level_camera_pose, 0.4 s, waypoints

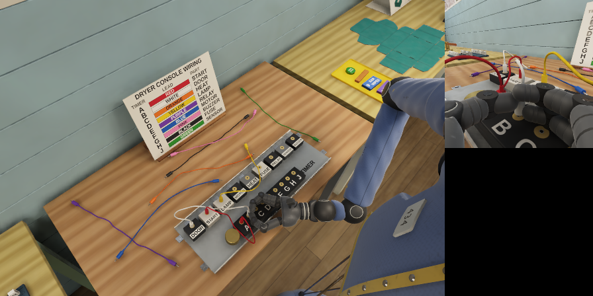R 77 972 443, -100 7 2, 3 7 100, 0, tips 0 -12 159, 15 2 155, -15 15 161. Base. Camera 1031, -1 80 60, 100 2 0
R519743361400507502503507600000t500500500i500500500m500500500 B500500500

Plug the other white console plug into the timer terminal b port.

R519745361400507502503507600000t500513492i500498500m500484493
